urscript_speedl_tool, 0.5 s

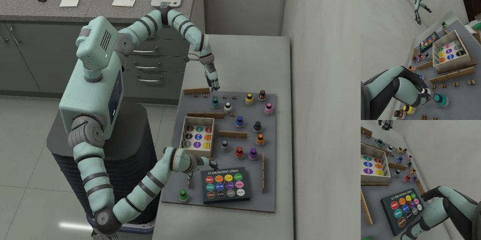R -36 1304 778, 0 100 0, 91 0 40, 81, tips 13 -10 103, 18 89 104, 3 90 105. L 20 1337 1229, 0 100 1, -47 0 88, 14, tips 13 -26 104, 18 -52 105, 4 -53 105. Base. Camera 1482, -7 78 62, 100 9 0

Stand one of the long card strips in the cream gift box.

speedl(in_tool([0.000, 0.000, 0.000, 0.00, 0.00, 0.00]), a=5) # right
rq_move(0) # right
set_thumb([0.000, 0.000, 0.000]) # right
set_index([0.000, 0.000, 0.000]) # right
set_middle([0.000, 0.000, 0.000]) # right
speedl(in_tool([0.063, -0.065, 0.062, 0.00, 0.00, 0.67]), a=5) # left
rq_move(210) # left
set_thumb([0.000, 0.010, 0.004]) # left
set_index([0.000, -0.009, 0.004]) # left
set_middle([0.000, -0.001, 0.002]) # left
set_base([0.000, 0.000, 0.000])
